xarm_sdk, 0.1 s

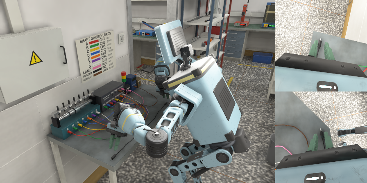R 319 -117 73, 0 -50 -87, -100 -1 0, 22. L 321 553 71, -1 50 -87, 100 1 -1, 22. Base. Camera -272 1227 829, 48 -76 -44, -85 -52 -3
right.set_servo_cartesian([318.8, -117.0, 72.6, 179.7, -29.9, -89.4])
right.set_gripper_position(171)
left.set_servo_cartesian([320.8, 552.8, 71.3, -179.5, -30.1, 90.4])
left.set_gripper_position(172)
base.move(0.0, 0.0, 0.0)

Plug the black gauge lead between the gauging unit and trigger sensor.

right.set_servo_cartesian([319.9, -118.0, 66.6, 179.7, -29.9, -89.9])
left.set_servo_cartesian([320.8, 552.8, 65.3, -179.5, -30.0, 90.4])
base.move(0.1, 0.0, 0.0)
